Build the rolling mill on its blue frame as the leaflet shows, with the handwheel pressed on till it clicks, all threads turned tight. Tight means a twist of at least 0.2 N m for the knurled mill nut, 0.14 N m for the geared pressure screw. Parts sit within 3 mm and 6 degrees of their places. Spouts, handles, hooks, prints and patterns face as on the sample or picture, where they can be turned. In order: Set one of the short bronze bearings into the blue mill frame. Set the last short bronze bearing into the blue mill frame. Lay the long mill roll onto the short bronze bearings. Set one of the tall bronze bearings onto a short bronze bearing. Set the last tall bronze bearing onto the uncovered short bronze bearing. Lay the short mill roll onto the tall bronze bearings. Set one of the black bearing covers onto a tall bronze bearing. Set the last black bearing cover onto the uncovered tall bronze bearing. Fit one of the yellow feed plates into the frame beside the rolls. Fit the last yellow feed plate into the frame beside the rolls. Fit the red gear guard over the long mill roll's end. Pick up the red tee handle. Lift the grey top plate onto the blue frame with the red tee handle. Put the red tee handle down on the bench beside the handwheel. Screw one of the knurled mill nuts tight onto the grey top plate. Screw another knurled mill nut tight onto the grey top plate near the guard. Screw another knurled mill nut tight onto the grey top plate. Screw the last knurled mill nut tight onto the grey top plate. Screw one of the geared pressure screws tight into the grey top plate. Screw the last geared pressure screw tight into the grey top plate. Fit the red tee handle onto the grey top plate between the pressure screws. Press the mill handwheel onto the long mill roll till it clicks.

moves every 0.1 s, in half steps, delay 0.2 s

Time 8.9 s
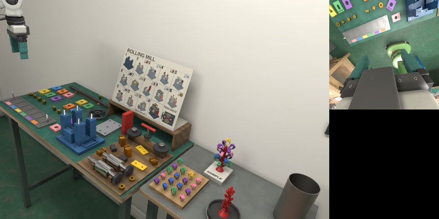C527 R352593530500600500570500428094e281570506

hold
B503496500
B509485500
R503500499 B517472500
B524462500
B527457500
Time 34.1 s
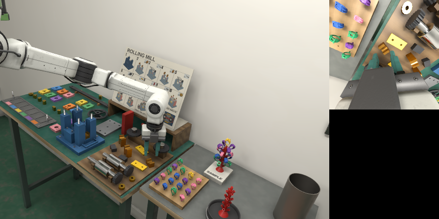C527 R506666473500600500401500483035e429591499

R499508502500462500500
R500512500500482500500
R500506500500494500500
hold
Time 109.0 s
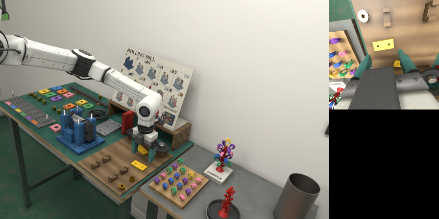C527 R497670472500600500418500557077e426585503

R500498500
hold
hold
hold
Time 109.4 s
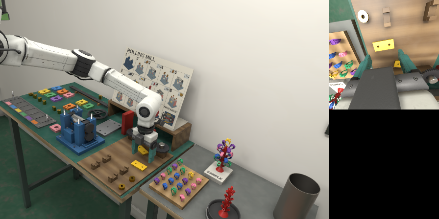C527 R497670472500600500418500557077e426585503

R497522501
R496542500
R496548500
R500540500
R500524500
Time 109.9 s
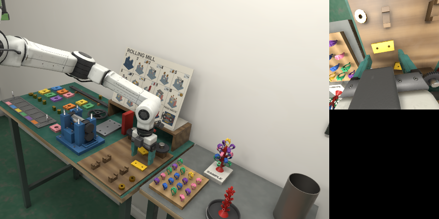C527 R497676472500600500418500557077e425589502

hold
hold
R500498500500500500460
R500498500500500500460
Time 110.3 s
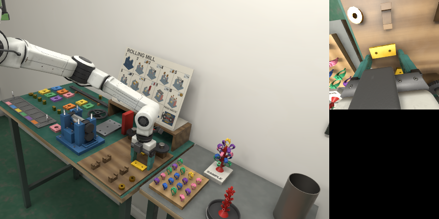C527 R497680472500600500418500557077e426591501

R500500500500500500460
R500500500500500500460
R500500500500500500460
R498498499500500500490
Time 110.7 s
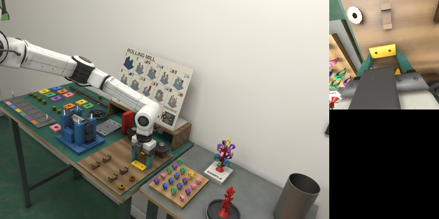C527 R497680472500600500418500557065e426591501

R498498499500500500490
R500498500500500500490
hold
hold
hold
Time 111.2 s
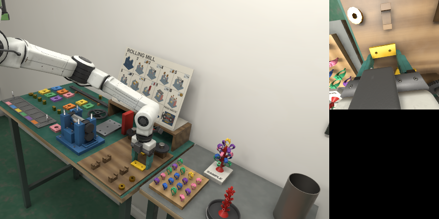C527 R497680472500600500418500557065e425591501

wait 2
R499476502
R492452505
R474434519e473456537
R453426535500502500500e452452548
R438424549e433454553
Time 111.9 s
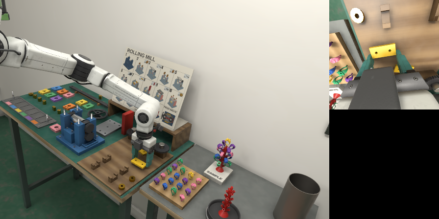C527 R496676472500600500418500557065e424589503

R431430552e426456549
R430434554499502502500
R428436557
R425438558
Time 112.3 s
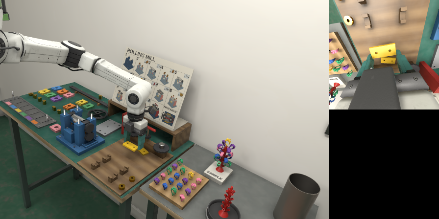C527 R483658483501600500418500558065e407576516

R425442558500502500500e413456527
R425446558
R422448560
R420454562499502502500e405484506
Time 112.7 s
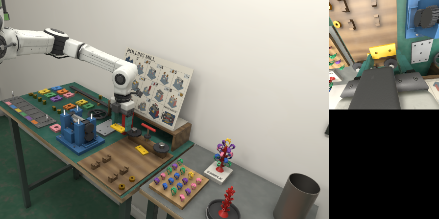C527 R469647494501600500419501558065e392570521

R419458563e402494499
R418468562500502500500e403512490
R417480564502502501500e404522484
R419510563e414522480
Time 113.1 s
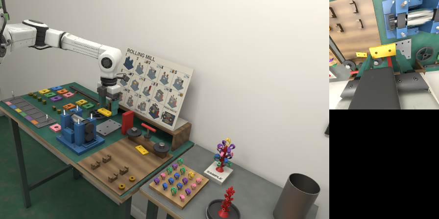C527 R452637507500600500420500560065e371565522

R428536557e428520480
R451560538500502500500e457528483
R474572519e484534488
R490564508
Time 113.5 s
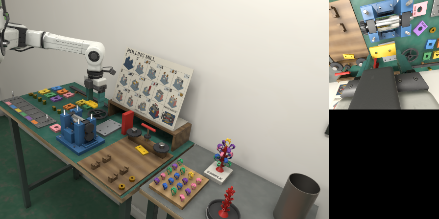C527 R435638520500600500420500560065e353570518

R496546502
R498536499
R501532498
R501520498
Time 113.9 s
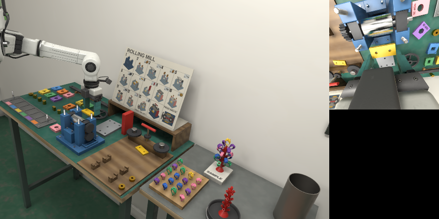C527 R431652523500600500421500561065e350576516

hold
hold
hold
R500498500
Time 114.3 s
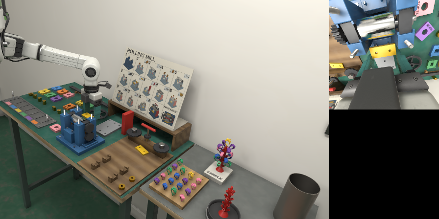C527 R431657523500600500421500561065e351579516

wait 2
R496506495
R493512489499500502500
R491516488
R492518490
R495518497
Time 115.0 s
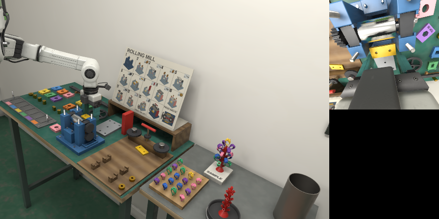C527 R430659521500600500421500561065e350580515

R498514499
hold
hold
hold
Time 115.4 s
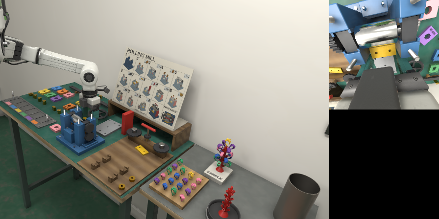C527 R429662521499600500421500561065e350582514

R500502500
R500506500
R500508500
R500508500500500500510
R500506500500500500508
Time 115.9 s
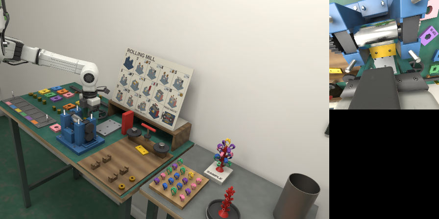C527 R429663521499600500421500561065e350582514

hold
hold
hold
hold
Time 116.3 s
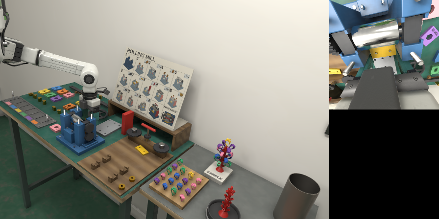C527 R430664521500600500421500561075e350583514

R500496500
R506482506
R515470509
R537466497500504500500
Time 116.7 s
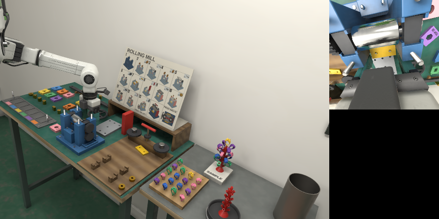C527 R430664521499600500421500561073e350583514

R558472477500506500505
R578484463500508500500e573496519
R592496455500510500500e591502516
R600504451500510500500e600508509
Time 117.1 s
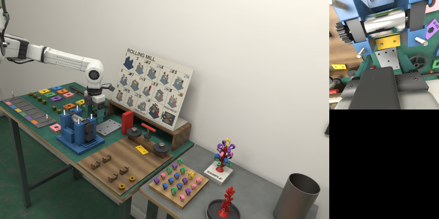C527 R437658520499600500422500563073e357581517

R599508448500510500500
R598510450501510498500
R597514451501510498500
R598518454501510498500
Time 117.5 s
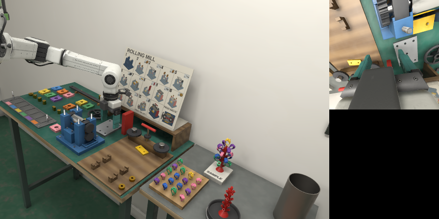C527 R460658508499600500428500569078e383583518

R597522451500512500500
R594526454500510500500e598510470
R584530458501510498500e588510467
R557536471e557516471
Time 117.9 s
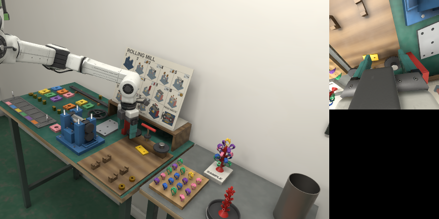C527 R481663498499600500434499575078e405586513

R527536486499504497500e529520480
R508522498
hold
hold
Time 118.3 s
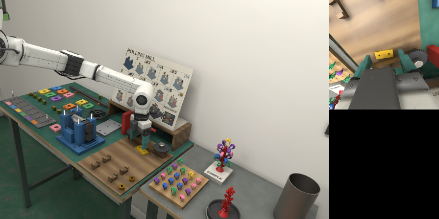C527 R491670493500600500437500577078e413589508

hold
hold
hold
R501522498
R501542498
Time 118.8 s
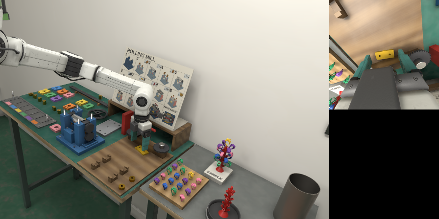C527 R492670493500600500437500578078e413589508

R501548498
R500538500
R499524497
R500508500
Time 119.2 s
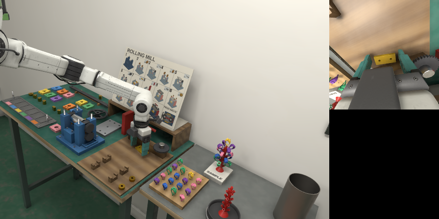C527 R492678493500600500437500578078e414593506

hold
R500498500502500501460
R500498500502500501460
R501498498500500500460
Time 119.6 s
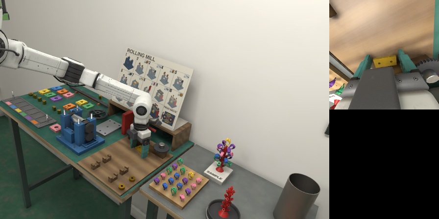C527 R492680493500600500437500577078e414595505

hold
R498500499
R498500499500500500460
R500500500500500500490
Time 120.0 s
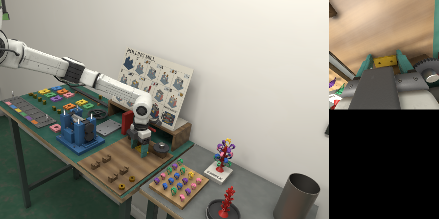C527 R492680493500600500437500577065e415595505

R500500500500500500490
R500500500500500500490
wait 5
R500482500
R500464500
R500452500
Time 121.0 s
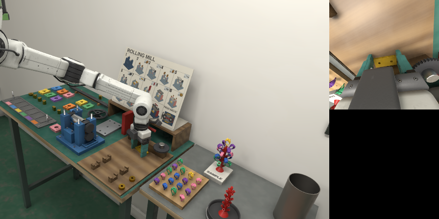C527 R492680493500600500437500578065e415595505

R500450500e497470517
R500448500
R498448499
R496448500
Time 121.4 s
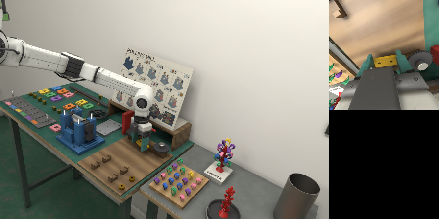C527 R492670493500600500437500578065e414590508

R488448500
R463444499500496500500
R436440501500494500500
R417442501500494500500e424470533
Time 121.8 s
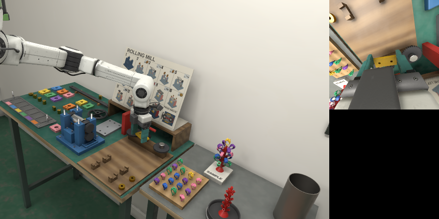C527 R488658493500600500436500577065e409584512

R409444499499494502500e419468530
R405448499499492502500e414472525
R404450500499492502500
R402454499499494502500
